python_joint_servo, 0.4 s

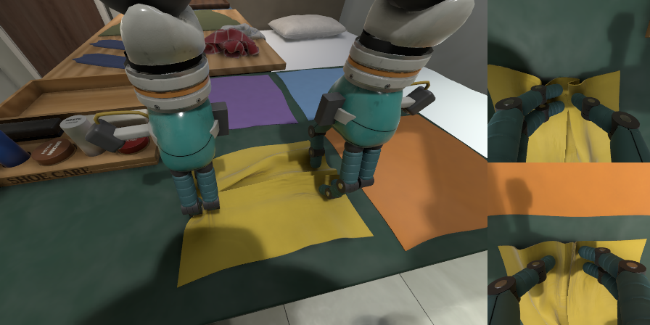R joints 77 60 -91 123 72 -69 -97, 336 -177 817, 1 0 -100, -100 0 -1, 32, tips 0 -26 145, 12 20 146, -12 25 146. L joints 92 30 -99 107 -99 65 97, 343 9 816, 0 0 -100, 100 0 0, 9, tips 0 12 144, 12 -16 145, -12 -12 144. Torso joints 487. Base. Head -12 48. Camera 185 -16 1042, 65 -14 -74, -21 -98 0
right.servo_j([1.342, 1.052, -1.589, 2.150, 1.251, -1.204, -1.697])
right.gripper.move(0.032)
right.move_thumb(0.000, -0.026, 0.145)
right.move_index(0.012, 0.020, 0.146)
right.move_middle(-0.012, 0.025, 0.146)
left.servo_j([1.612, 0.529, -1.728, 1.859, -1.729, 1.134, 1.691])
left.gripper.move(0.009)
left.move_thumb(0.000, 0.012, 0.144)
left.move_index(0.012, -0.016, 0.145)
left.move_middle(-0.012, -0.012, 0.144)
torso.move(0.487)
base.move(0.000, 0.000, 0.000)
head.move(-0.209, 0.839)

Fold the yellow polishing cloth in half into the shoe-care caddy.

right.servo_j([1.340, 1.051, -1.591, 2.152, 1.245, -1.202, -1.693])
right.gripper.move(0.036)
right.move_thumb(0.000, -0.024, 0.145)
right.move_index(0.012, 0.030, 0.149)
right.move_middle(-0.012, 0.028, 0.148)
left.servo_j([1.611, 0.527, -1.731, 1.857, -1.733, 1.133, 1.694])
left.gripper.move(0.015)
left.move_thumb(0.000, 0.014, 0.145)
left.move_index(0.012, -0.019, 0.146)
left.move_middle(-0.012, -0.015, 0.146)
